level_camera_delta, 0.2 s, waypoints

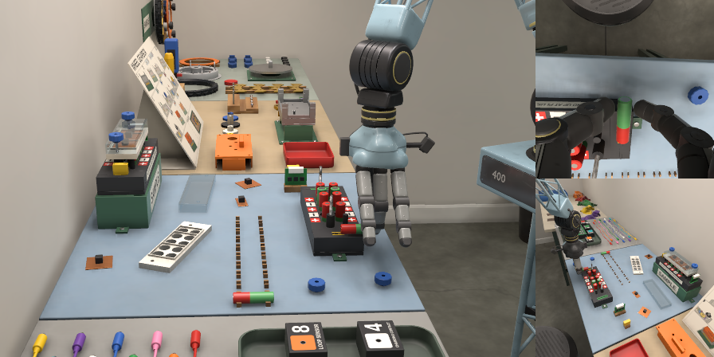R 193 491 1109, 0 100 -6, 5 -6 -100, 22, tips 0 -24 176, 30 120 161, 0 21 178, -30 125 157. Camera 558, 0 35 94, 100 0 0

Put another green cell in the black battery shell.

R500510500500500500501t500501499i500502498m500500500r500500500
